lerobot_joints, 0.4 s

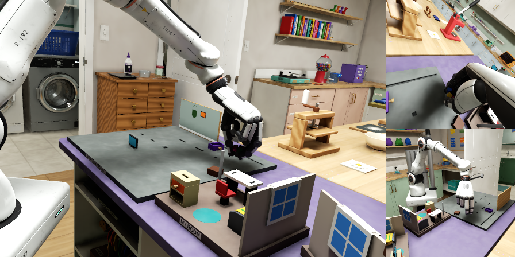R joints -43 26 93 -57 56 68, 610 370 68, -1 0 -100, 96 -27 -1, 9, tips 21 51 176, 34 81 178, 9 81 177, -14 58 82, -31 59 74. Torso joints 403. Base. Camera 459 -566 378, 1 97 -26, 100 1 10
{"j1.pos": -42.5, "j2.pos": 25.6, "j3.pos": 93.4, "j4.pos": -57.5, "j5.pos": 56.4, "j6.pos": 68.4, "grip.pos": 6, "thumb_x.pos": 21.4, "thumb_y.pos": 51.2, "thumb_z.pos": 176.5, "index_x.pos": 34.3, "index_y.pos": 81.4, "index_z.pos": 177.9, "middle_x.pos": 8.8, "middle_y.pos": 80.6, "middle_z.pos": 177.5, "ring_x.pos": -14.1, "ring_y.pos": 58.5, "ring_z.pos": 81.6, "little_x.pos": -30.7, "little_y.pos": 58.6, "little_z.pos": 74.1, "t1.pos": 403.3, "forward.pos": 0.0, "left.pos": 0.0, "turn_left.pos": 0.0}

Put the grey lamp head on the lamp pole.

{"j1.pos": -42.5, "j2.pos": 24.8, "j3.pos": 92.9, "j4.pos": -57.2, "j5.pos": 58.0, "j6.pos": 67.1, "grip.pos": 0, "thumb_x.pos": 22.3, "thumb_y.pos": 60.1, "thumb_z.pos": 173.9, "index_x.pos": 33.0, "index_y.pos": 75.8, "index_z.pos": 176.0, "middle_x.pos": 8.6, "middle_y.pos": 77.4, "middle_z.pos": 176.3, "ring_x.pos": -14.3, "ring_y.pos": 60.6, "ring_z.pos": 79.0, "little_x.pos": -30.8, "little_y.pos": 59.8, "little_z.pos": 71.7, "t1.pos": 403.4, "forward.pos": 0.0, "left.pos": -0.1, "turn_left.pos": 0.0}
